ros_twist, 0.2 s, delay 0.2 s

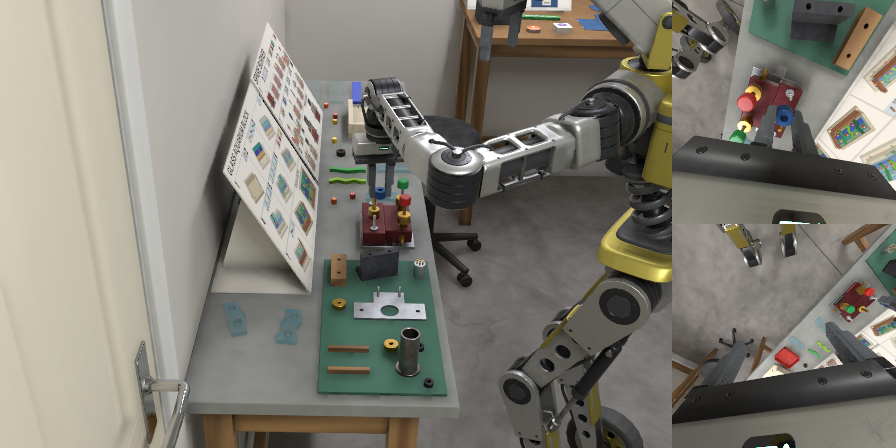R 339 36 363, 0 0 -100, 0 100 0, 110. L 411 349 127, -1 0 -100, 70 72 -1, 22. Camera -366 1484 889, 53 -67 -52, -78 -62 1

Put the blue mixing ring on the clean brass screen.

right_twist: {linear: {x: 0.000, y: 0.000, z: 0.000}, angular: {x: 0.00, y: 0.00, z: 0.00}}
right_gripper: {position: 0.110}
left_twist: {linear: {x: 0.035, y: -0.035, z: -0.021}, angular: {x: 0.00, y: 0.00, z: 0.00}}
left_gripper: {position: 0.000}
